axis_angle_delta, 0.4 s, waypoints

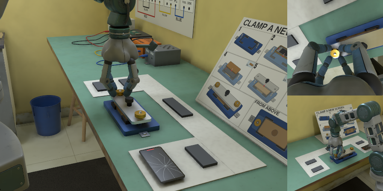R 506 19 56, 0 0 -100, -100 -1 0, 36, tips 0 -27 157, 27 0 157, 0 27 157, -27 0 157. Base. Camera -73 -592 387, 69 61 -39, 67 -74 2

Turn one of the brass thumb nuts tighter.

position: -0.9 -1.8 3.4; rotation: 0.00 -0.01 1.00 21.9; gripper: 3.6; thumb: 0.0 0.1 0.0; index: 0.0 0.0 0.0; ring: 0.0 0.0 0.1
base: 0.0 0.0 0.0
